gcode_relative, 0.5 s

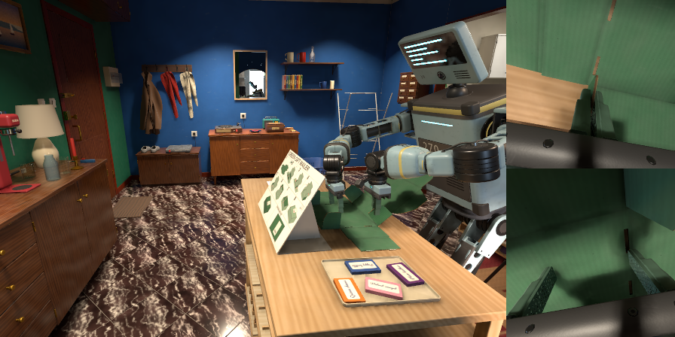R 513 -65 836, -16 0 -99, -2 -100 0, 96. L 431 119 886, -8 0 -100, 0 -100 0, 3. Base. Camera 1020 1053 1351, -11 -96 -28, -99 11 -1

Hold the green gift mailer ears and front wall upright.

T1 G91 G1 X0.0 Y0.0 Z0.0 A-0.1 B0.1 C0.0 S95.6
T2 G91 G1 X18.6 Y0.7 Z-13.5 A-0.1 B2.8 C0.2 S3.4
